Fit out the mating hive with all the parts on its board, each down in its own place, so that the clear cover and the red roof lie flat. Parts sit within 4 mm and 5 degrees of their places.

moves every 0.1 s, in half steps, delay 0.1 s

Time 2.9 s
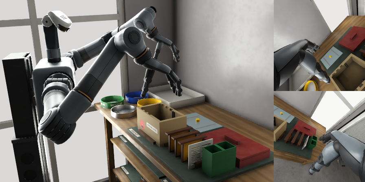C517 R515574492500600500598500519096t517487622i529606624m506607625r482607621e432587453 L531567601500600499402500480096t517513622i529394623m506393625r482393621e459548666

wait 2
Rr501490501
Rr504458495
Rr505436468
Rr504447448
Rr501474453
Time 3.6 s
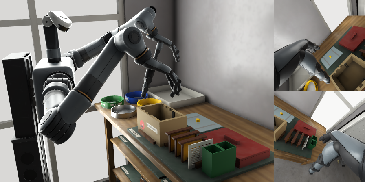C517 R515574492500600500598500519096t517487622i529606624m506607625r486566615e432587453 L531567601500600499402500480096t517513622i529394623m506393625r482393621e459548666

Rr500496474
Rr500500492
Rr500500497
R500496500 L500496500
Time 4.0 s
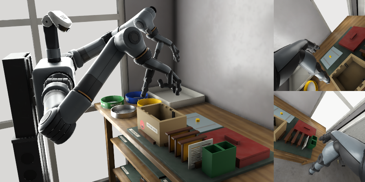C517 R515574492500600500598500519096t517487622i529606624m506607625r487540568e432587453 L531567601500600499402500480096t517513622i529394623m506393625r482393621e459548666

R500486500e500486500 L500486500e500486500
R500470500e500470500 L500470500e500470500
R498458500e500458500 L498458500e500460500
R498450500e502454500 L498450500e500456498
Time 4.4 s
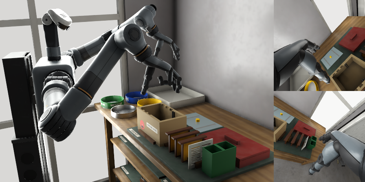C517 R515571492500600500598500519096t517487622i529606624m506607625r487540567e432583453 L531563601500600499402500480096t517513622i529394623m506393625r482393621e459544666

R498450500e504452500 L498450500e500454498
R500456502e502458500 L500456500e500458500
R500460500e500460500 L500460500e500460500
R500462500e500460500 L500462500e500460500
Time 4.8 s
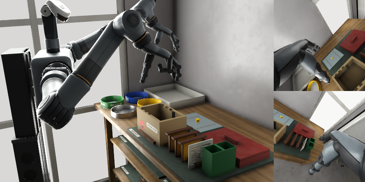C517 R515560492500600500598500519096t517487622i529606624m506607625r487540567e433573453 L531553601500600499402500480096t517513622i529394623m506393625r482393621e459535666

R500462500e500462500 L500462500e500460500
R500460500e500460500 L500458500e500460500
R498458500e500460500 L500458500e500460500
R500460500e500460500 L500462500e500460502
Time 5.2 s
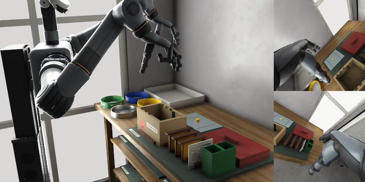C517 R515551492500600500598500519096t517487622i529606624m506607625r487540567e433564453 L531544601500600499402500480096t517513622i529394623m506393625r482393621e459526666

R500462500e498460500 L500462500e500460502
R500466500e496462500 L500464502e500460504
R500476500e496472500 L498476502e498470504
R500488502 L498490500
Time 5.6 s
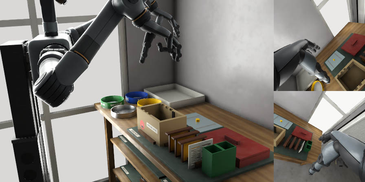C517 R515543492500600500598500519096t517487622i529606624m506607625r487540567e432556453 L531535601500600499402500480096t517513622i529394623m506393625r482393621e459517666

hold
R500500500
hold
hold
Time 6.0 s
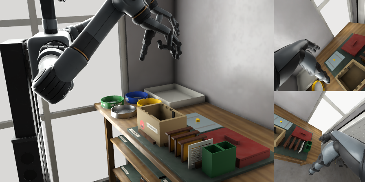C517 R515542492500600500598500519096t517487622i529606624m506607625r487540567e432554453 L531534601500600499402500480096t517513622i529394623m506393625r482393621e459515666

B501500499
B509500493
B523500482
B534499473
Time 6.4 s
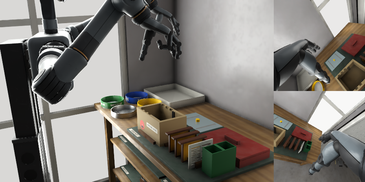C517 R515541491501600500598499518096t517487622i529606624m506607625r487540567e433554453 L532534600501600499402501481096t517513622i529394623m506393625r482393621e461515666

R516506498 B534499472
B525499481
R498498498
hold
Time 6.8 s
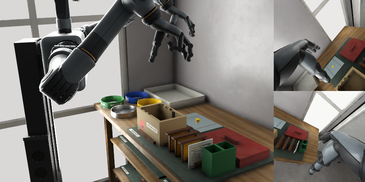C517 R524543484500600500599500511096t517487622i529606623m506607625r487540567e436555452 L550536591499600499401499488096t517513622i529394623m506393625r482393621e481515662

R469488506
hold
hold
hold
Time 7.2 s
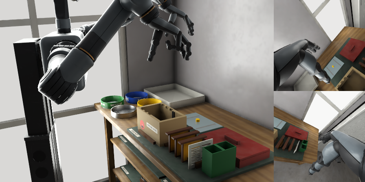C517 R520541485501600500599499511096t517487622i529606623m506607625r487540567e437554453 L545533592501600499401501488096t517513622i529394623m506393625r482393621e481515663

hold
hold
hold
hold
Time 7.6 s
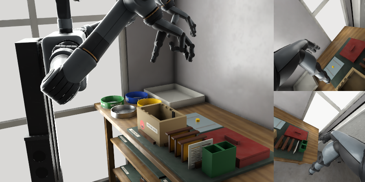C517 R524542484500600500599500511096t517487622i529606623m506607625r487540567e437554453 L549535592500600499401500488096t517513622i529394623m506393625r482393621e481515663

R499510506502488498500t500504501i500497501m500496500 L492496502
R518530511502474500500t500509502i499491501m500491500
R529548513502464500500t500511501i499489501m500488500
R530556517504460499500t500512501i499488500m500488500
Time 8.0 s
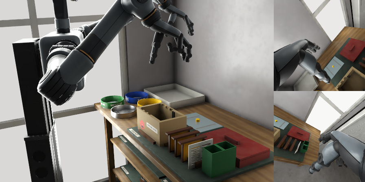C517 R523544486501600501598499520095t517491623i529602625m506603625r487540567e437556453 L546534592501600499401501488096t517513622i529394623m506393625r482393621e481515663

R524558520504458497500t500512500i499489500m500488500
R520558521504456497500t500512500i499488500m500488500
R520560521504456497500t500512500i499488500m500488500
R524562520504458497500t500512500i499489500m500488500
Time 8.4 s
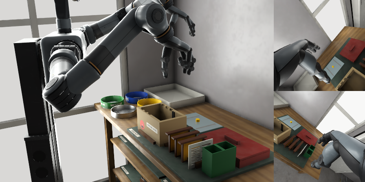C517 R530557490501600503586498550065t517506624i527587625m506588625r487540567e439562454 L548534592500600499401500488096t517513622i529394623m506393625r482393621e481515663

R526564519504458499500t500511500i499488500m500488500
R528564519504456499500t500509500i499488500m500488500
R526564519504456497500t500509500i499488500m500488500
R524562520504458497500t500509500i499494500m500495500
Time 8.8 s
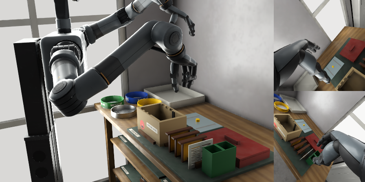C517 R535571494500600506566495575038t517519624i526572625m506573625r487540567e443566456 L548534592500600499401500488096t517513622i529394623m506393625r482393621e481515663

R522562520504458497500t500509500i500495500m500495500
R524562520504458497500t500505499i500495499m500496499r500500499
R526564519504456497500t500501500i500498500m500498500r500500499
R526564519504456497500t500503499i500498499m500498499
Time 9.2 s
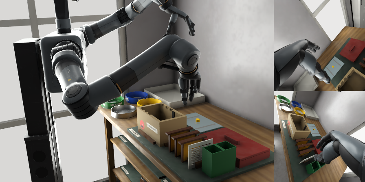C517 R540585498499600509538492592020t517528624i525564625m506565625r487540567e452570460 L547534592500600499401500488096t517513622i529394623m506393625r482393621e481515663

R524564520504458497500t501511498i500496499m500496499r500500498
R524564520504458497500t500501500i500500499m500499500r500500501
R524564520504456497500t500505499i500498500m500497500r500500499
R524562520504456497500t499495501i500503501m500502501r500500501
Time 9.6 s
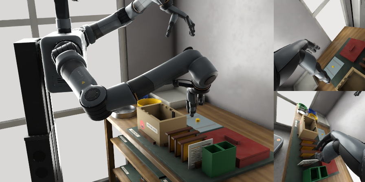C517 R546599502497599511506489599010t518535622i525561624m506562624r487540565e464574467 L548534592500600499401500488096t517513622i529394623m506393625r482393621e481515663

R527564521502458498500i500503501r500500501
R527566521502458498500
R525564522504458497500
R522560520504460497500e559478554
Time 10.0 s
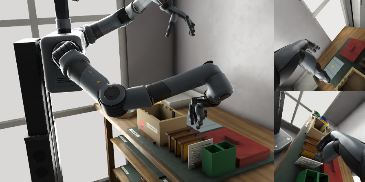C517 R552614507495599512474487596017t517530623i525564625m506563625r487540567e477576479 L547534592500600499401500488096t517513622i529394623m506393625r482393621e481515663

R519546515502468498500 L498500500
R514530508500478498500
R505516505500488498500
hold
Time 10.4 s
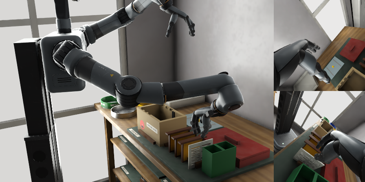C517 R556624510493599513451485586018t517530623i525564625m506564625r487540567e488572490 L548535592500600499401500488096t517513622i529394623m506393625r482393621e481515663

hold
R500500498
hold
hold
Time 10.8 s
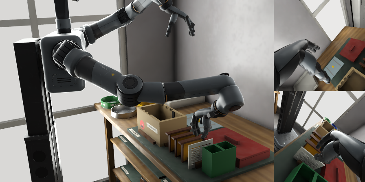C517 R556625510493599513450486585018t517530623i525564625m506564625r487540567e489572491 L547534592500600499401500488096t517513622i529394623m506393625r482393621e481515663

hold
hold
R501518496498502500500t500505500i500495500m500495500
R502536491498504500500
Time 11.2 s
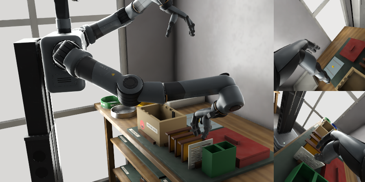C517 R556625510493599513450486585018t517530623i525564625m506564625r487540567e488572491 L547535592500600499401500488096t517513622i529394623m506393625r482393621e481515663

R501540494i500495500m500495500
R502532498t500504500i499495500m500495500
R500516500t500504500i500495500m500495500
Ri499494500m500495500
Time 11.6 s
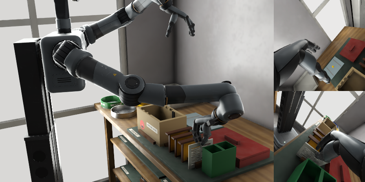C517 R556633509493599512451486586007t517535623i525559625m506558625r487540567e490573494 L547535592500600499401500488096t517513622i529394623m506393625r482393621e481515663

R498500500t500504500i499494500m500495500
Rt501503499i500498499m500498499
Rt501510496i500496497m500496497r500500498
Rt502517493i499493496m500494496r500500497
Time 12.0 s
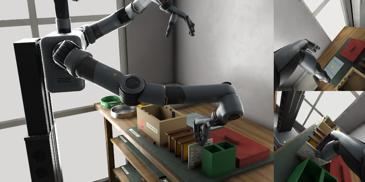C517 R556633509493599512451486586001t516536624i524554626m506553625r487540567e490573494 L547534592500600499401500488096t517513622i529394623m506393625r482393621e481515663

Rt502518493i499492496m500493496
R500496500t502516494i499491497r500500497
R500484500r500500497
R500466500
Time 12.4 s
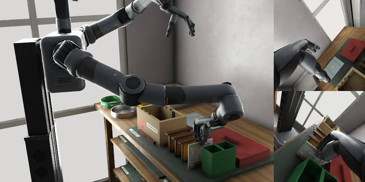C517 R556633509493599512451486586000t517539623i524555624m506553624r487540564e490573494 L547535592500600499401500488096t517513622i529394623m506393625r482393621e481515663

R498438500r500500497
R499412504e487474462
R492398522e482458450
R480396547500500500500r500501497e478460449
